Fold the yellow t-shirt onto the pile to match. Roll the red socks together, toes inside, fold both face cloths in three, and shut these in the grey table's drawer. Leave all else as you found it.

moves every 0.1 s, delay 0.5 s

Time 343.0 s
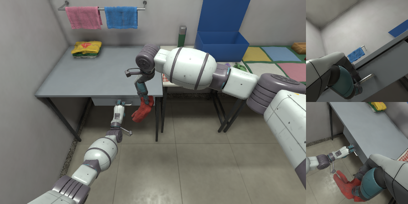C549 R487648381520590461459544580004t521543654i530568656m506566655e591586331 L441711427500542591500591458007t522458654i530430655m506431655e425653273 E500549

L500499496
L501500493
L501500491
L502500489t504464484i488523489
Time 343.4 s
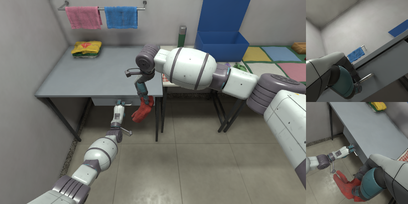C549 R487648381520590461459544580004t521543654i530568656m506566655e591586330 L441711427500542591500591458003t521454653i529431654m506430654e425653272 E500549

L502500488
L501500488
L500499489500500501500
L500499489
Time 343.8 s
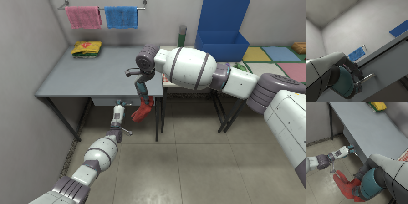C549 R487648381520590461459544580004t521543654i530568656m506566655e591586330 L441711426499542591501591458003t523455653i541432655m506431654e426653272 E500549

L500499488
L500499488
L500499488
L499499490
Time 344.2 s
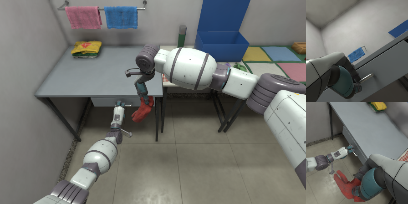C549 R487648381520590461459544580004t521543654i530568656m506566655e591587330 L441711424500542591501591458003t521454653i529430655m506430655e425655269 E500549

hold
hold
L500499494
hold
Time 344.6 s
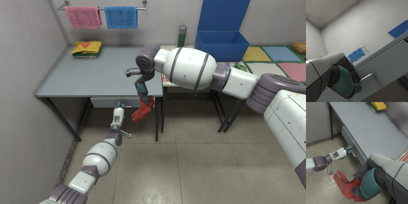C549 R487648381520590461459544580004t521543654i530568656m506566655e591586330 L441711421499542591500591458003t521454653i528430655m506430655e424656265 E500549

hold
L500499490
L500499485
L500499480
L499499477
L499499474
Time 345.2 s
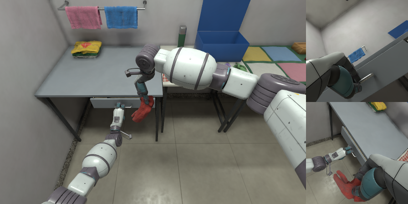C549 R487648381520590461459544580004t521543654i530568656m506566655e591586330 L441711420499542591500591458003t522454653i528430655m506430655e424656264 E500549

L500499471
L500499467
L500499464
L499499461
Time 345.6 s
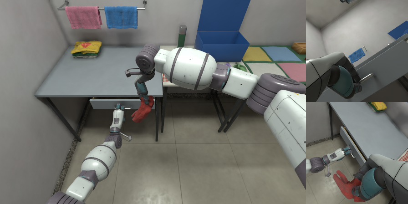C549 R487648381520590461459544580004t521543654i530568656m506566655e591586330 L441711416499542591500591458003t522454653i528430655m506430655e423657260 E500549

L499499460
L499499461
L499499462
L499499465
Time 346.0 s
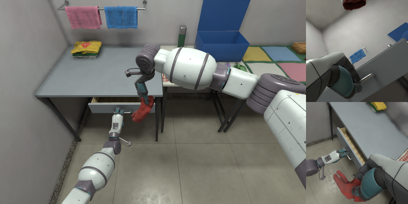C549 R487648381520590461459544580004t521543654i530568656m506566655e591586330 L441711406499542591500591458003t522454653i528430655m506430655e421660250 E500549

L499499468
L499499472
L499499475
L499499479
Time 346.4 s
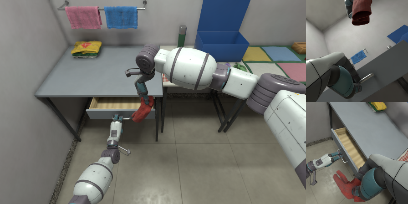C549 R487648381520590461459544580004t521543654i530568656m506566655e591586330 L441711393499542591500591458003t522454653i528430655m506430655e419662236 E500549

L499499482
L499499487
hold
hold
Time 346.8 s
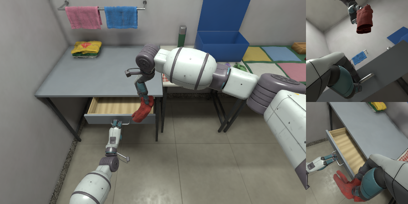C549 R487648381520590461459544580004t521543654i530568656m506566655e591586330 L442711383499542591500591458003t522454653i528430655m506430655e418662226 E500549

hold
L499499493
L499499491
L499499488
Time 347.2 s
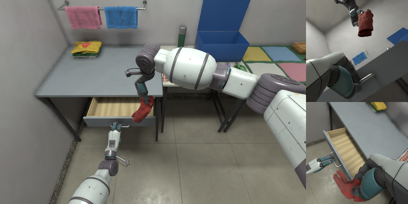C549 R487648381520590461459544580004t521543654i530568656m506566655e591586330 L442711379499542591500591458003t522454653i528430655m506430655e417662221 E500549

L499499487
L499499488
L499499489
L499499489
L499499488
L499499487
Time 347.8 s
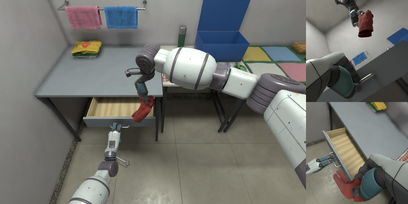C549 R487648381520590461459544580004t521543654i530568656m506566655e591586330 L442711378499542591500591458003t522454653i528430655m506430655e417662220 E500549

L499499487
L499499488
L499499489
L498499489
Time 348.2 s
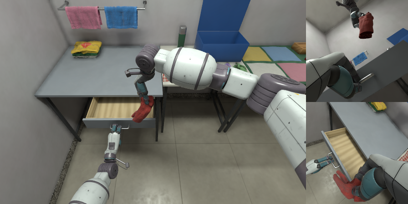C549 R487648381520590461459544580004t521543654i530568656m506566655e591586330 L442711375499542591500591458003t522454653i528430655m506430655e417662217 E500549

L498499488
L499499487
L499499487
L499499488
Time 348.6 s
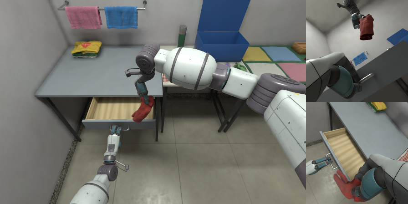C549 R487648381520590461459544580004t521543654i530568656m506566655e591586330 L442711373499542591500591458003t522454653i528430655m506430655e417661215 E500549

L498499488
L498499488
L498499488
L498499488
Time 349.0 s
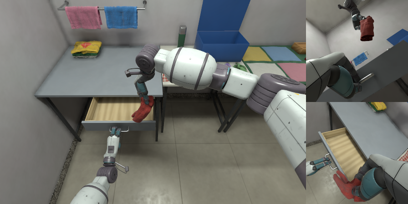C549 R487648381520590461459544580004t521543654i530568656m506566655e591586330 L442711370499542591500591458003t522454653i528430655m506430655e416661213 E500549

L498499488
L498499488
L498499488
L498499488
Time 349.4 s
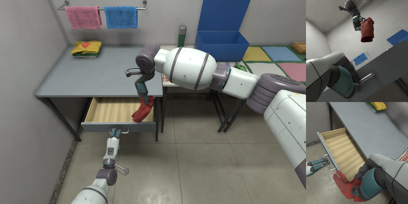C549 R487648381520590461459544580004t521543654i530568656m506566655e591586330 L442711368499542591500591458003t522454653i528430655m506430655e416661210 E500549

L498499488
L498499488
L498499488
L498499488
